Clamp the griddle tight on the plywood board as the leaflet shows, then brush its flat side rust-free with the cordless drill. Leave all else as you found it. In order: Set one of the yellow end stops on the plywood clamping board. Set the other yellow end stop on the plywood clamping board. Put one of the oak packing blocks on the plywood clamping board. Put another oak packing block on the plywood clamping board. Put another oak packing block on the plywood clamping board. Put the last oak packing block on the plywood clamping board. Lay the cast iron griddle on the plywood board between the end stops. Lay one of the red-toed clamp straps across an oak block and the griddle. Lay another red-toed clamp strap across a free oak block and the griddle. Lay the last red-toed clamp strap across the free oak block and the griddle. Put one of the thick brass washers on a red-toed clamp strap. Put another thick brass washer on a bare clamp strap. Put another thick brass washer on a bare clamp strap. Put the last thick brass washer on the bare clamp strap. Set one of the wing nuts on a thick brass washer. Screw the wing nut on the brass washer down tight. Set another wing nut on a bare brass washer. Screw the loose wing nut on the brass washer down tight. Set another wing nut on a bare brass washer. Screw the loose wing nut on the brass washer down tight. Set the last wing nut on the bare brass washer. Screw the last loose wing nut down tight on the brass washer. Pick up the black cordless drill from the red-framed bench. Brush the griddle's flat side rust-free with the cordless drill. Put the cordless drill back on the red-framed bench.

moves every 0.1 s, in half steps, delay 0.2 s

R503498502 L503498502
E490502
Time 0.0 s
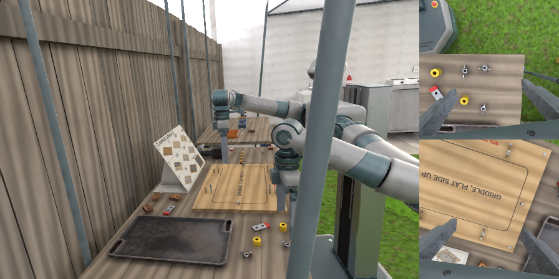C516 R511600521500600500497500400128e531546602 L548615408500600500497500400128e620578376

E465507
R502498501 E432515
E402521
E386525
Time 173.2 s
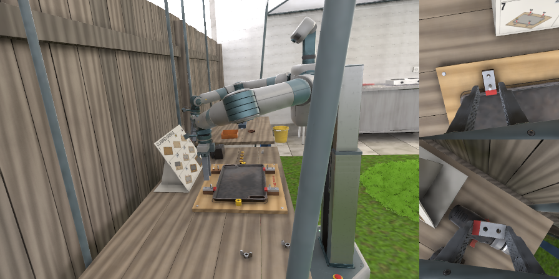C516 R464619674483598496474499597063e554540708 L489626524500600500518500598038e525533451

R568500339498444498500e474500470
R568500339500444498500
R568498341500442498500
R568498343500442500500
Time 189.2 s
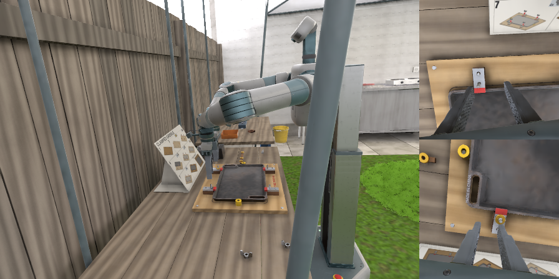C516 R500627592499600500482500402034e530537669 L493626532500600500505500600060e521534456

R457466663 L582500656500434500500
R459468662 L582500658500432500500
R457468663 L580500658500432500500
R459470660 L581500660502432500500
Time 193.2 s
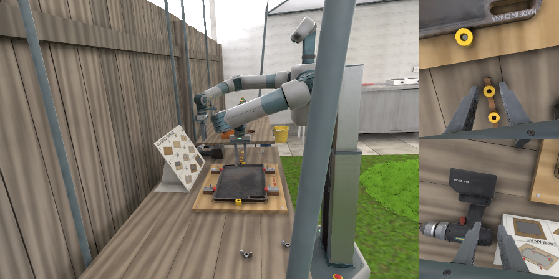C516 R484615652500600500482500402034e549529703 L540649627500600500402500520042e513565549

hold
hold
L502498500500500500492
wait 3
L502470498e492478499
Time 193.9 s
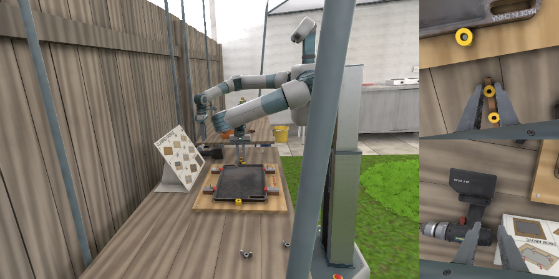C516 R484615652500600500482500402034e549529703 L540649628500600500402500520023e513565549

L501440496
L496406491500498500500
R502496498 L494392477500492500500
L477398443500476500500
L460420406500460500500
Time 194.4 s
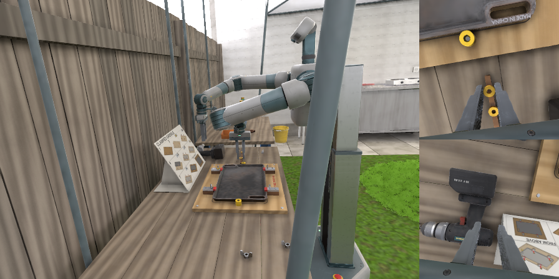C516 R484615652500600500482500402034e549529703 L540640627500600500402500520023e510557548

L444450372500446500500
L434474352500436500500e475484342
L430490342500432498504
L430496340500430498500
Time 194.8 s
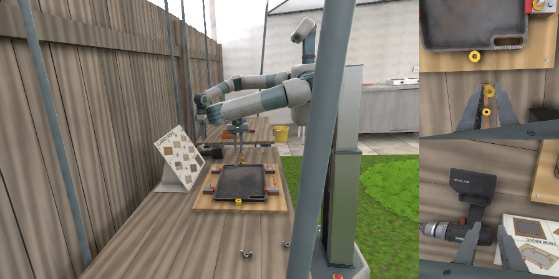C516 R484615652500600500482500402034e549529703 L535628616500600501400500502022e506553536

L429498338498430498500
L431498338498430500500
L431498338498430500500
L429498338498430500500e540488334
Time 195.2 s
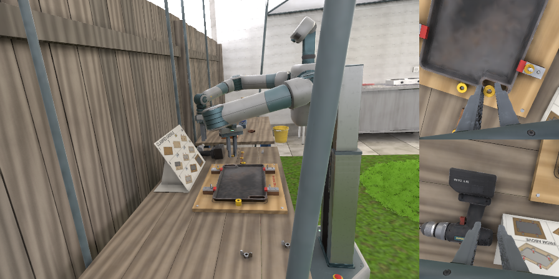C516 R483615652500600500482500402034e549529703 L523627591500600501406501465022e505552508

L427498339500430500500e550484340
L427498339500430500500e557482349
L429498338500430500500e565482356
L429498338498430500500e569484367
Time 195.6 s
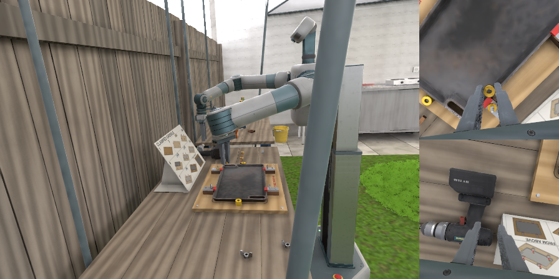C516 R483615652500600500482500402034e549529703 L510627563500600501430501429022e513550475

L429500338498430500500e571482379
L433502346498432500500e568482396
L447520378498446500500
L464534415498462502500
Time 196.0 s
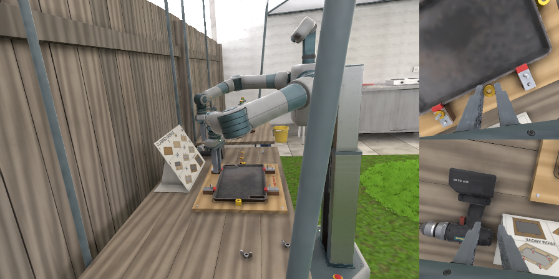C516 R483615652500600500482500402034e549529703 L500627540500600501457501410022e521548459

L481534453
hold
L499506492500496500500
hold
